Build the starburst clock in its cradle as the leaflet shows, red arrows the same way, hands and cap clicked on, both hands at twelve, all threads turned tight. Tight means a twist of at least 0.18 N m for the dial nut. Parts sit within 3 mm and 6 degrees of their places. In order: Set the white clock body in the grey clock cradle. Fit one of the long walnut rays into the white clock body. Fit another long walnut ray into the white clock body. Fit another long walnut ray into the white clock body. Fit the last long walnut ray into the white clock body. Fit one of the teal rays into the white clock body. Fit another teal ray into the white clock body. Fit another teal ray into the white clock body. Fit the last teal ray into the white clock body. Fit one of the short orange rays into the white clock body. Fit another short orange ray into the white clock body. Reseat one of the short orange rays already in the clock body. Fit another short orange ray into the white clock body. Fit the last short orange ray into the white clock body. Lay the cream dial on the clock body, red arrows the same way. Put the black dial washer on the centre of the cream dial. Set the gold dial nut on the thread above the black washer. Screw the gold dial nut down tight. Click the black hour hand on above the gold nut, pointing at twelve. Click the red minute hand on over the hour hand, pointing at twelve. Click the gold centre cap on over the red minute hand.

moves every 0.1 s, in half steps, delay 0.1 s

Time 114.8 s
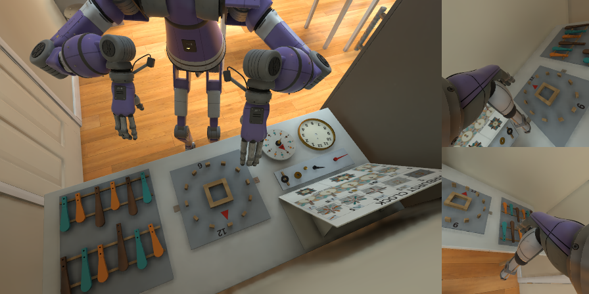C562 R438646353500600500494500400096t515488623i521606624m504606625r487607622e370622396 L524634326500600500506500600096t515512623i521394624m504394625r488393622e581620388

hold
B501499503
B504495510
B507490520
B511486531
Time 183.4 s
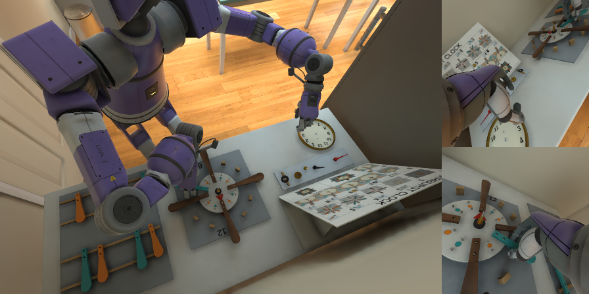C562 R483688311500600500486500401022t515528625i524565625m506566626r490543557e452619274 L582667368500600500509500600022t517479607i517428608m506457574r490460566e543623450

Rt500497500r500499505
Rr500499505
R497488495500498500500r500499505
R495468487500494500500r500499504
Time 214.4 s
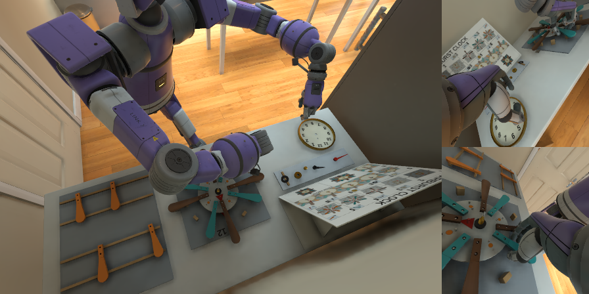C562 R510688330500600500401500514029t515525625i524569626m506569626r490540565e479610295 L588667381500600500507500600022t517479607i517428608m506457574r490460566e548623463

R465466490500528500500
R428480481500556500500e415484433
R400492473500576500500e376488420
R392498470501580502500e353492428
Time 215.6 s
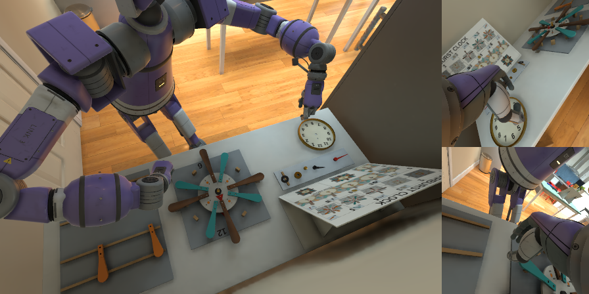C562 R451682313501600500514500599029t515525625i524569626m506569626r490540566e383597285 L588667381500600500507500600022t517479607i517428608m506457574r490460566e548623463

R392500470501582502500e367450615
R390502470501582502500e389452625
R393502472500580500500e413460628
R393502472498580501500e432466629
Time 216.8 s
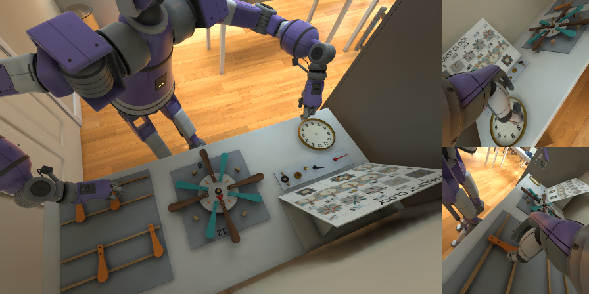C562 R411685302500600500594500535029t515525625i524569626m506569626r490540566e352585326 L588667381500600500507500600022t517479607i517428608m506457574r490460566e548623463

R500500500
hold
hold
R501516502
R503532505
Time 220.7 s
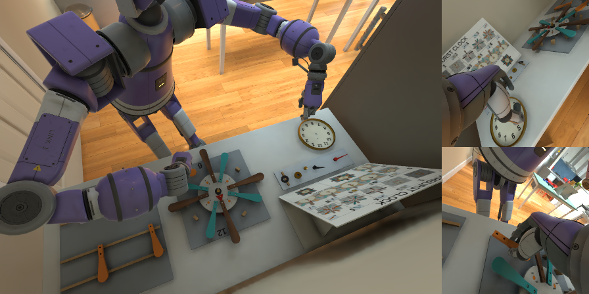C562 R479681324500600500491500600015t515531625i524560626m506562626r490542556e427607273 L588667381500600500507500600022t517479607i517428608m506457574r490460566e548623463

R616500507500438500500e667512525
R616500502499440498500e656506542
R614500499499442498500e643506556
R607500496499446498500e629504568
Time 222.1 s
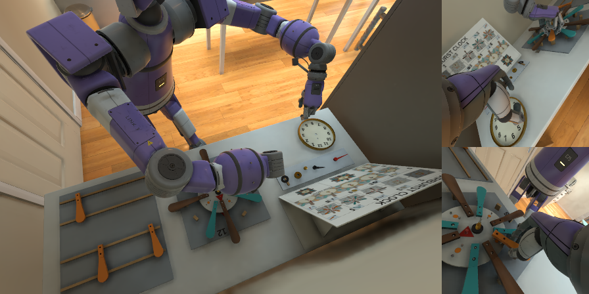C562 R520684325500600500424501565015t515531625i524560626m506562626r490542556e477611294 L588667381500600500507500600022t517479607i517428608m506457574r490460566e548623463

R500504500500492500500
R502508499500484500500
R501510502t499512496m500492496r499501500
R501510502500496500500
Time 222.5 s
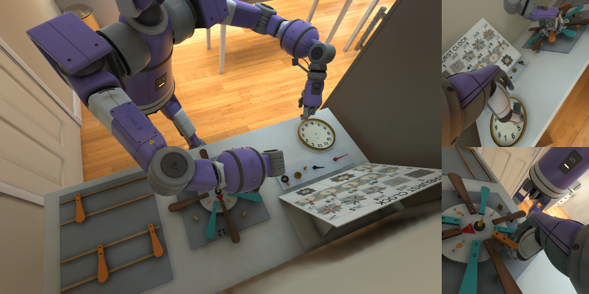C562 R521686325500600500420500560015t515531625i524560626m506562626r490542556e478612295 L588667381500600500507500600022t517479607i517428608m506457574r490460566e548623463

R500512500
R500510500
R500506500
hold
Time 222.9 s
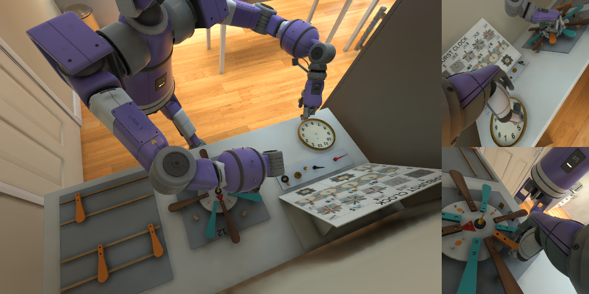C562 R521687325500600500419501559015t514530624i524559625m506561625r489543556e478613296 L588667381500600500507500600022t517479607i517428608m506457574r490460566e548623463

hold
hold
hold
R500500500t501513497i499496499
hold
hold
hold
R500500500
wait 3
Rt501509498i500497499m500495498
R500502500t500503500i500499500m500498500
R499504498t500499500i500501500m500501500
Rt500499500i500502500m500501500
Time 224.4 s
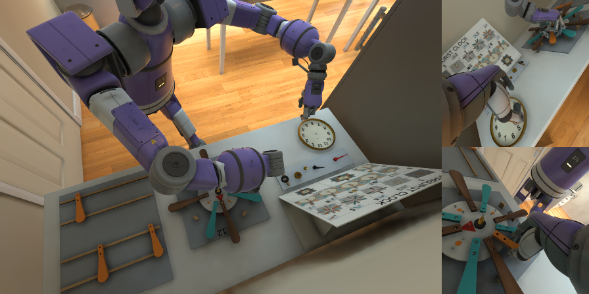C562 R521687325500600500419501559017t514529625i524560626m507562625r489543556e478613296 L588667381500600500507500600022t517479607i517428608m506457574r490460566e548623463

Rt500498500i500502500m500502500
Rt500498500i500503500m500503500
Rt500495500i500508500m500506500r500499502
Rr500499505
Rt501498500
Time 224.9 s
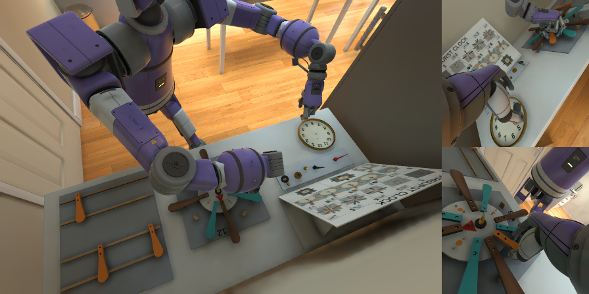C562 R520688325500600500419501559026t514526625i524566626m507567625r489542557e478613296 L588667381500600500507500600022t517479607i517428608m506457574r490460566e548623463

Rr501499505
Rr501499505
hold
R498494501500502500500r500499503
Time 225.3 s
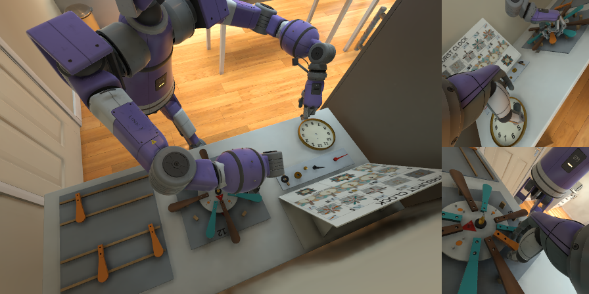C562 R520688325500600500419501559030t515524625i524569626m507569625r490541563e478613296 L588667381500600500507500600022t517479607i517428608m506457574r490460566e548623463

R488476500500506500500r500499502
R470462499500512500500
R430470497500528500500
R393490497501544502500e385488424
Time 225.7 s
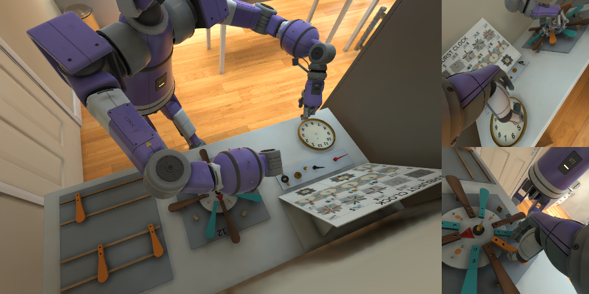C562 R516682325501600499424501565030t515524625i524569626m507569625r490540566e469610287 L588667381500600500507500600022t517479607i517428608m506457574r490460566e548623463

R375500496503552501500e362490428
R374500494503552501500
R376500491501552502500
R374502487501554502500
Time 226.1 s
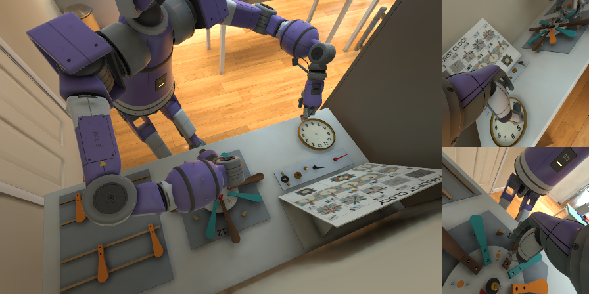C562 R489682323501600499454501589030t515525625i524569626m507569625r490540566e437608274 L588667381500600500507500600022t517479607i517428608m506457574r490460566e548623463

R377502483503552501500
R376502482503552501500
R375502480500552500500
R376502477500552500500
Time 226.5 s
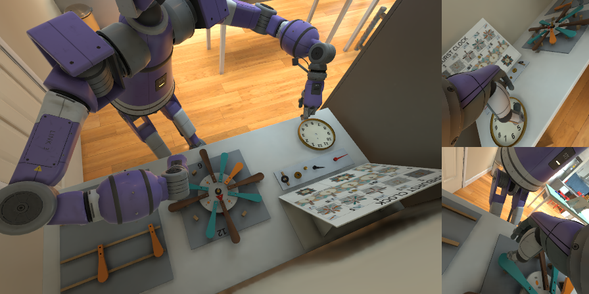C562 R462682319501600500492500600030t515524625i524569626m507569625r490540566e399603277 L588667381500600500507500600022t517479607i517428608m506457574r490460566e548623463

R377500472501554502500
R380500468501554502500
R379502466501552502500e385444602
R379502462499552503500e404450608
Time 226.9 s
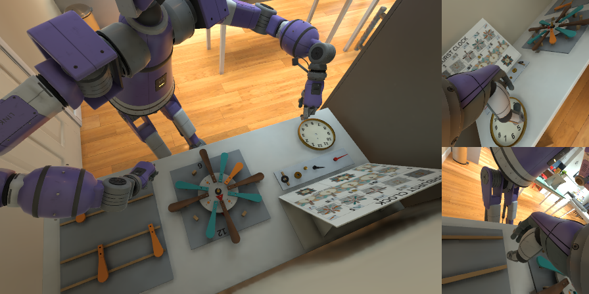C562 R436682313501600500532500595030t515524625i524569626m507569625r490540566e369590297 L588667381500600500507500600022t517479607i517428608m506457574r490460566e548623463

R382502460498552501500e424458606
R384502459500552500500e442466598
R385502456500552500500e459478587
R385502454501550502500e470490574
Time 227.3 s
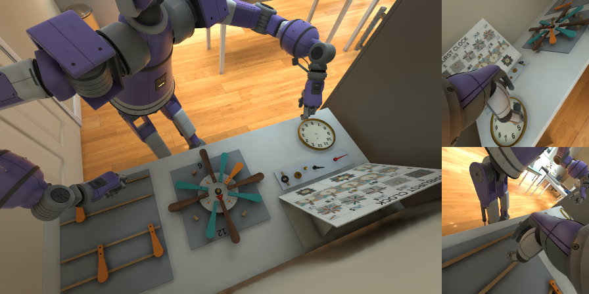C562 R410683304501600500567499574030t515525625i524569626m507569625r490540566e355583318 L588667381500600500507500600022t517479607i517428608m506457574r490460566e548623463

R389500452501550502500
R397502454498546501500
R427510467498532501500
R453516478501522502500
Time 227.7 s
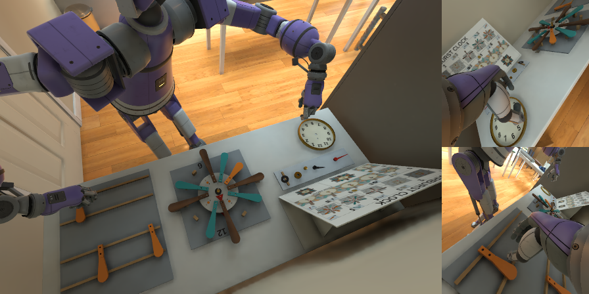C562 R387683293501600500589499546030t515524625i524569626m507569625r490540566e351585328 L588667381500600500507500600022t517479607i517428608m506457574r490460566e548623463

R480510488
hold
R501500502498500501500
hold
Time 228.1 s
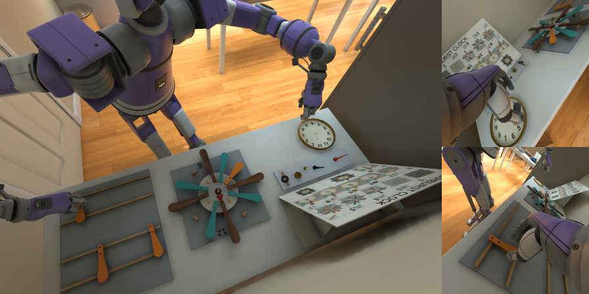C562 R383685291500600500591500540030t515525625i524569626m507569625r490540566e351586329 L588667381500600500507500600022t517479607i517428608m506457574r490460566e548623463

hold
hold
R501516502
R502532504
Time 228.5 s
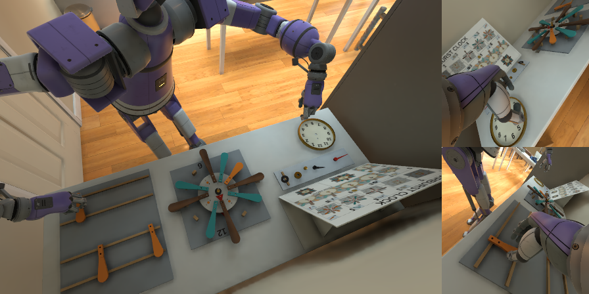C562 R383685292500600500592500540030t515525625i524569626m507569625r490540566e351586328 L588667381500600500507500600022t517479607i517428608m506457574r490460566e548623463

R504536503
R501530502
R500516500
hold
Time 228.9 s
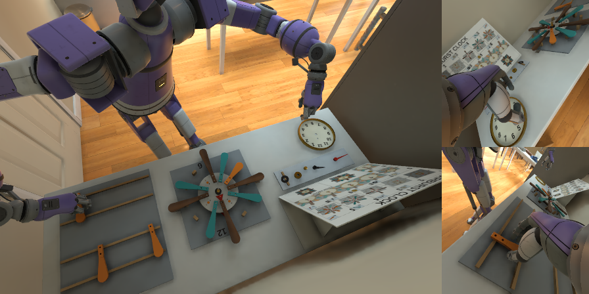C562 R383692292500600500591500540030t515525625i524569626m507569625r490540566e351590326 L588667381500600500507500600022t517479607i517428608m506457574r490460566e548623463

hold
R500500500
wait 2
Rt500507500i500494500m500495500
hold
Rt500507500i500494500m500495500
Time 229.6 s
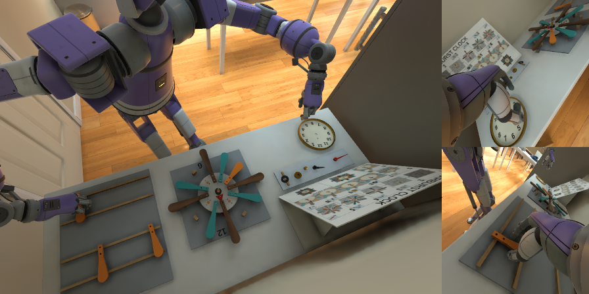C562 R383692292500600500592500540021t515529625i524565626m507566625r490540566e352590326 L588667381500600500507500600022t517479607i517428608m506457574r490460566e548623463

Rt500507500i500494500m500495500
Rt500502500i500494500m500499500
Rt500504498i500498499m500498499
Rt500508497i499497498m500497498r500500499
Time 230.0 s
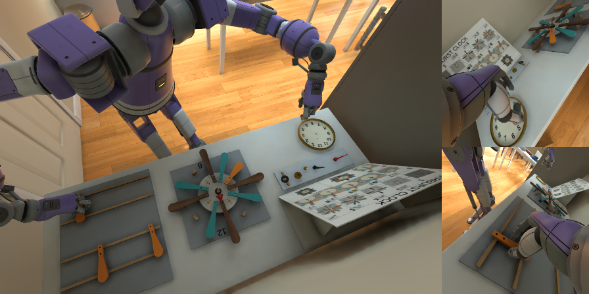C562 R383692292500600500592500540017t515531625i524561626m507564626r490540566e352590326 L588667381500600500507500600022t517479607i517428608m506457574r490460566e548623463

Rt501513496i499496498m499495498r500500497
Rt501515496i499494498m499494498
Rt501514496r500500497
R503488501r500500497
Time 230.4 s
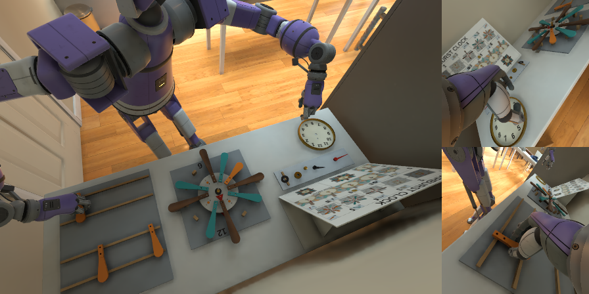C562 R383692292500600500592500540015t515533625i524561625m506564625r490540563e351590326 L588667381500600500507500600022t517479607i517428608m506457574r490460566e548623463

R503464501500498500500m500493497
R520450507500480500500r500500497
R549454514500450500500
R574466518500428500500r500501497
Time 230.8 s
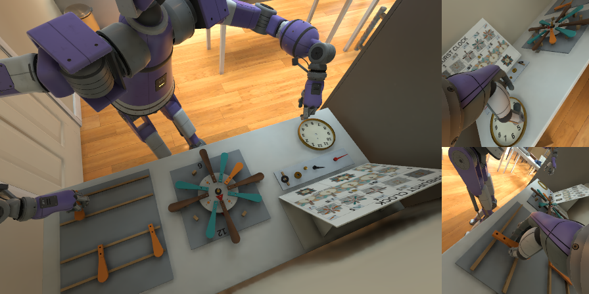C562 R388683294500600499583500556015t515533625i524561625m506564625r490540559e352584326 L588667381500600500507500600022t517479607i517428608m506457574r490460566e548623463

R584486520503420501500
R586498523503416501500
R586500523500414500500r500501498
R586500523500416500500
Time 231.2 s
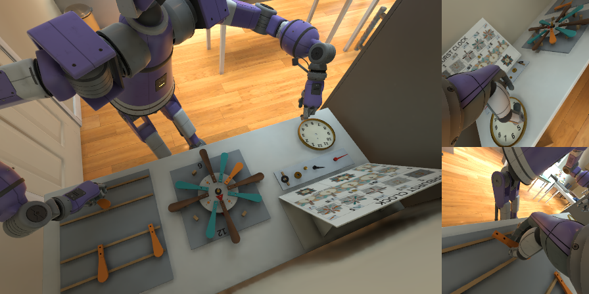C562 R407681299500600500534500594015t515533625i524561625m506564625r490541557e360585309 L588667381500600500507500600022t517479607i517428608m506457574r490460566e548623463

R589500524502416499500
R586500523502416499500r499502499
R583500523500416500500
R586500523500416500500
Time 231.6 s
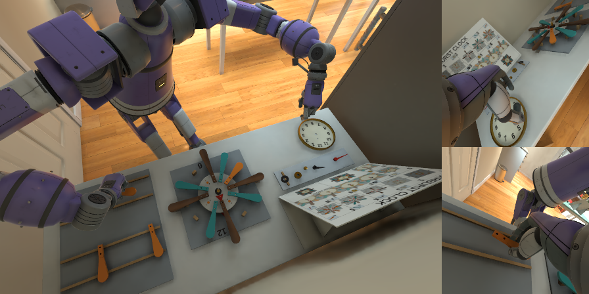C562 R426681304500600500469500595015t515533625i524561625m506564625r489543555e377594289 L588667381500600500507500600022t517479607i517428608m506457574r490460566e548623463

R585500522500418500500e617546426
R589500524502414499500
R588498522500416500500
R587500525500416500500
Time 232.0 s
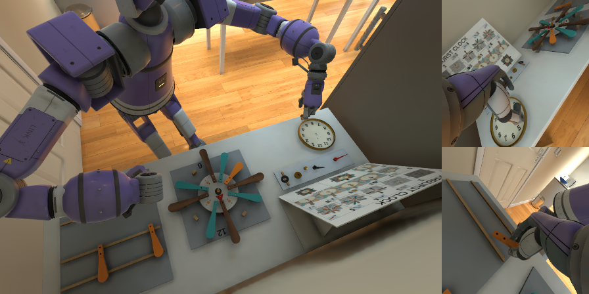C562 R444681310500600500419499558015t515533625i524561625m506564625r489544555e405604276 L588667381500600500507500600022t517479607i517428608m506457574r490460566e548623463

R586500523499416498500
R586500523501416497500e648524499
R589500524502414499500e644514509
R590500526500414500500e650488520
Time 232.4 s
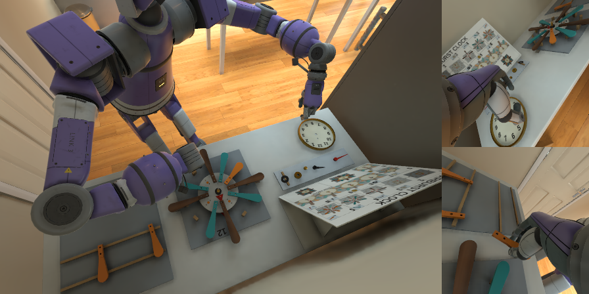C562 R463681315500600501400500497015t515533625i524561625m506564625r489544555e437610275 L588667381500600500507500600022t517479607i517428608m506457574r490460566e548623463

R587500525499416498500e647466531
R583500523499418498500e627462540
R579500523500422500500e610462547
R562506518500438500500e580476541
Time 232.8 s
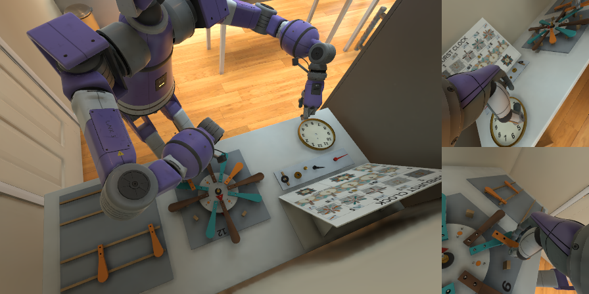C562 R482681320500600500420500439015t515533625i524561625m506564625r489544555e465602283 L588667381500600500507500600022t517479607i517428608m506457574r490460566e548622463

R541518512500458500500
R519518505502480499500
R505510502
R502504499499500498500t502513496i498493498
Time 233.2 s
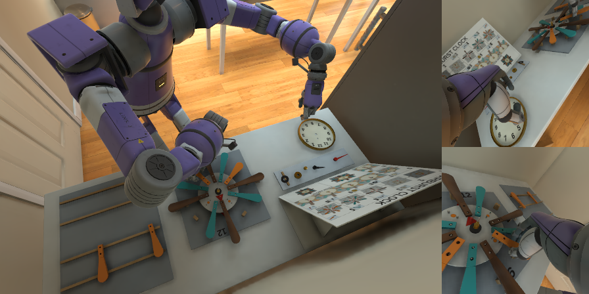C562 R487684322500600501434500424015t515533625i524561625m506564625r489544555e472602287 L588667381500600500507500600022t517479607i517428608m506457574r490460566e548623463

R500500500
R500500500500500500500
R500500500
hold
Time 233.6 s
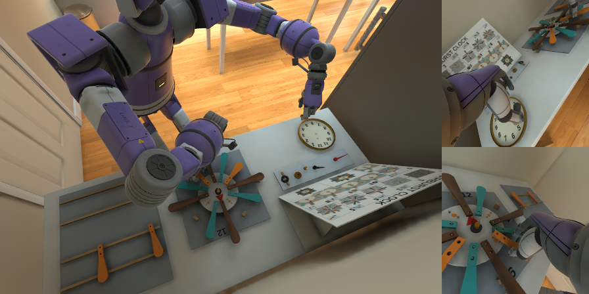C562 R487685322500600500434500424015t516533625i523561625m506563625r489544555e472602287 L588667381500600500507500600022t517479607i517428608m506457574r490460566e548623463

hold
R503504501500496500500
R506508503500494500500
R505510502
R503510501500498500500
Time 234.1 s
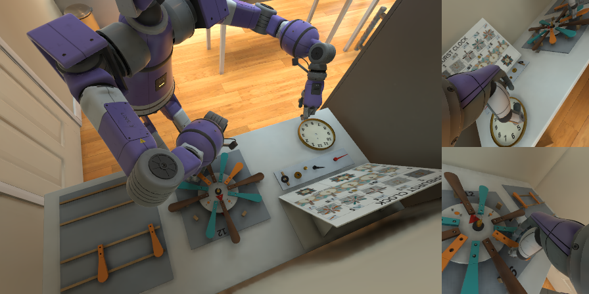C562 R488686322500600500436500423015t516533625i523561625m506563625r489544555e472603288 L588667381500600500507500600022t517479607i517428608m506457574r490460566e548623463

R500510500
R498510501
hold
hold
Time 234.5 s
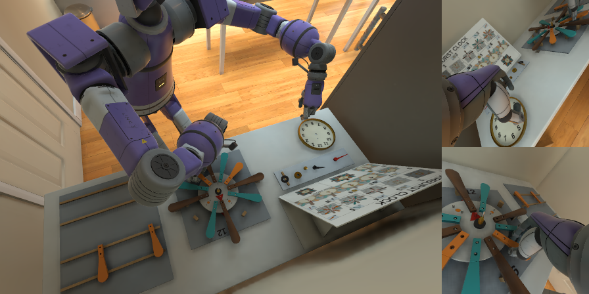C562 R488688322500600500437500422015t516533625i523561625m506563625r489544555e473604288 L588667381500600500507500600022t517479607i517428608m506457574r490460566e548623463

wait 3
Rt500506498i500496499m500497499
Rt501500500i500499500m500499500
Rt500499500i500501500m500501500
Rt500499500i500502500m500502500
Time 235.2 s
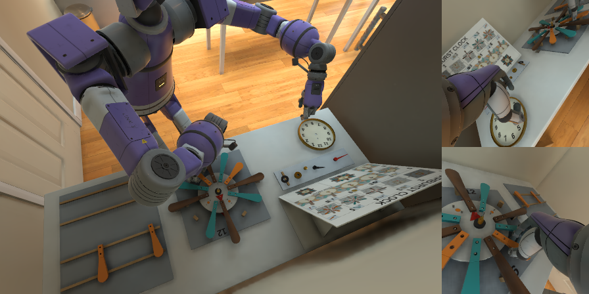C562 R488688322500600500437500422017t516531625i524562626m506564625r489544555e473604288 L588667381500600500507500600022t517479607i517428608m506457574r490460566e548623463

Rt500499500i500503500m500503500
Rt500498500i500503500m500503500
Rt500494500i500505500m500505500r500498504
Rm500503500r500499505
Ri500503500m500501500r501499505
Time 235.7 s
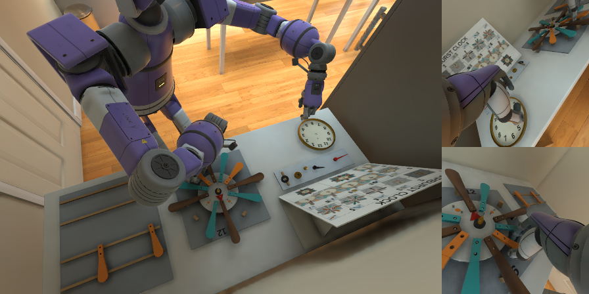C562 R488688322500600500437500422026t515527625i524567626m507569625r489542557e473604288 L588667381500600500507500600022t517479607i517428608m506457574r490460566e548623463

Rr501499506
hold
Rr500499504
R504486500500504500500r500499502
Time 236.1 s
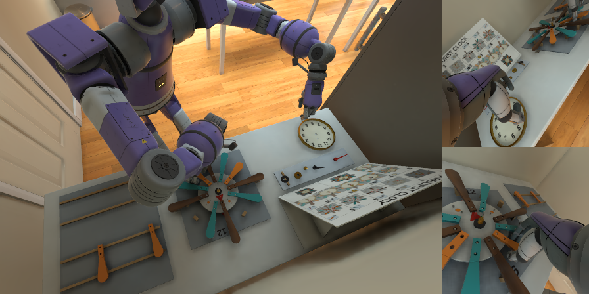C562 R488688322500600500437500422029t515525625i524569626m507569625r490541564e473604288 L588667381500600500507500600022t517479607i517428608m506457574r490460566e548623463

R509464500500510500500
R522460502501532497500
R543474504501562493500r500500501
R558488507500580491500
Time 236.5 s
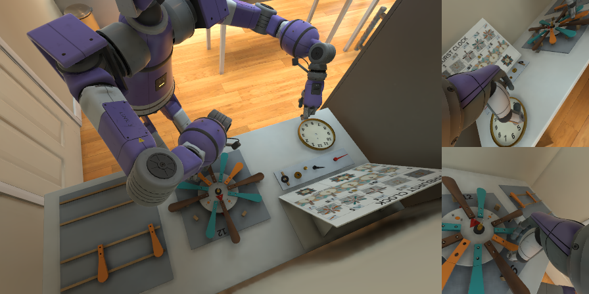C562 R492681323502600500424501435029t515525625i524569626m507569625r490540566e472602288 L588667381500600500507500600022t517479607i517428608m506457574r490460566e548623463

R566492507500590491500e510510510
R566494507497590490500e513506511
R564494508495588491500
R563492506495586491500
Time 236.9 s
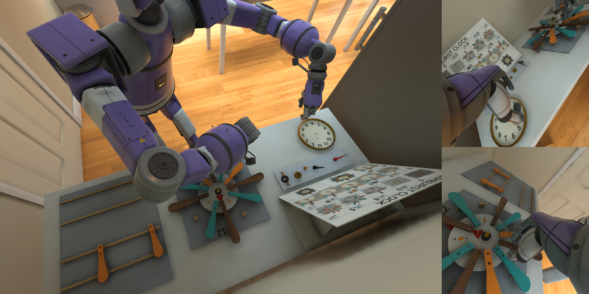C562 R506680324507600495400507497029t515524625i524569626m507569625r490540566e475604290 L588667381500600500507500600022t517479607i517428608m506457574r490460566e548623463

R563492506493584492500
R551498506494572494500
R537508505496550497500e509506509
R520512503497528499500
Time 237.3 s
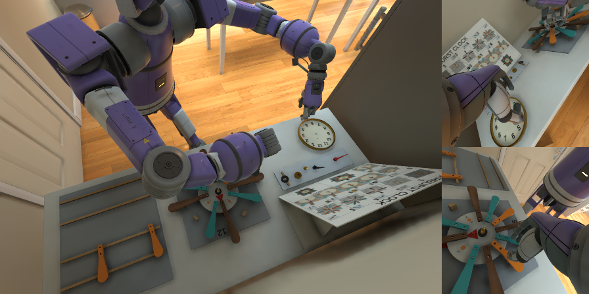C562 R519679325506599487415512552029t515524625i524569626m507569625r490540566e477607293 L588667381500600500507500600022t517479607i517428608m506457574r490460566e548623463

hold
R502500499
hold
hold
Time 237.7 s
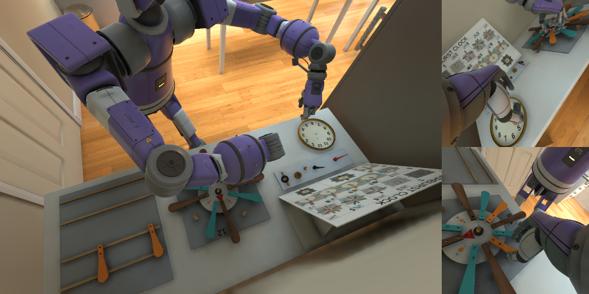C562 R520680325505599485420513558029t515524625i524569626m507569625r490540566e477607293 L588667381500600500507500600022t517479607i517428608m506457574r490460566e548623463

hold
R493502504489500483500
R486504508477498467500
R478506514467498452500
R477506517462498443500
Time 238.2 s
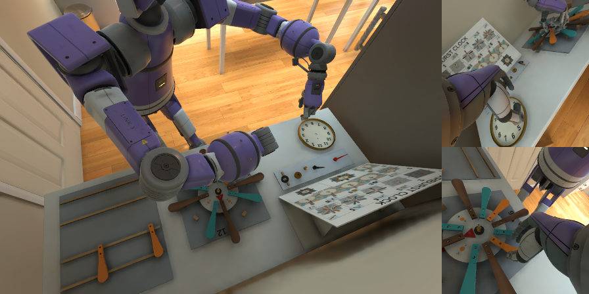C562 R519680326522594474423533555029t515524625i524569626m507569625r490540566e472604288 L588667381500600500507500600022t517479607i517428608m506457574r490460566e548623463

R481504515468496451500
R486502512478498464500
R494502506489500481500
hold
